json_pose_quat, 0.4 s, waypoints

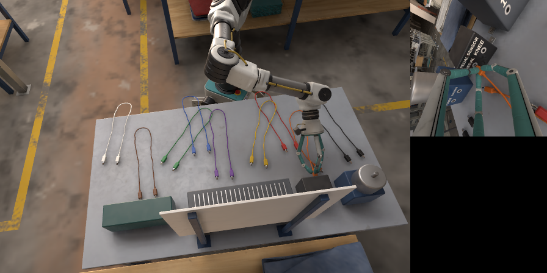R 650 -611 60, 46 -65 -60, -35 49 -80, 7, tips 0 -4 197, 11 6 200, -11 6 200. Base. Camera 506 -1121 1039, -27 40 -87, 88 47 -6
{"arm": {"position": [0.650, -0.611, 0.060], "rotation": [0.135, -0.272, 0.853, -0.424], "gripper": 0.007, "thumb": [0.000, -0.004, 0.197], "index": [0.011, 0.006, 0.200], "middle": [-0.011, 0.006, 0.200]}, "base": [0.000, 0.000, 0.000]}

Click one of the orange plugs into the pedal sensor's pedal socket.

{"arm": {"position": [0.654, -0.616, 0.060], "rotation": [0.136, -0.273, 0.853, -0.424], "gripper": 0.014, "thumb": [0.000, 0.005, 0.194], "index": [-0.018, -0.003, 0.187], "middle": [0.018, -0.004, 0.187]}}
